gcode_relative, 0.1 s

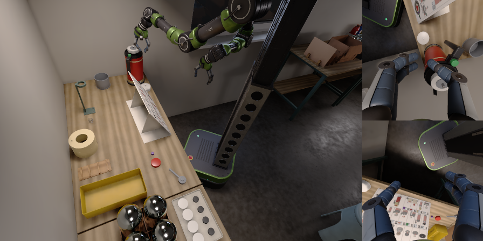R 227 -42 265, -1 0 -100, -94 33 0, 92, tips 0 -55 146, 12 54 147, -12 54 147. L 676 -60 348, -4 -1 -100, 93 36 -4, 18, tips 0 18 145, 12 -17 147, -12 -17 147. Base. Camera 104 1072 1041, 13 -66 -74, -94 -31 11

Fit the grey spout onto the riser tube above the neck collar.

T1 G91 G1 X-0.9 Y-0.8 Z0.2 A0.1 B-0.1 C0.0 S91.9
T2 G91 G1 X-1.0 Y-0.9 Z0.6 A0.0 B0.0 C0.0 S17.9
M100 (base) -0.3 -0.2 0.0
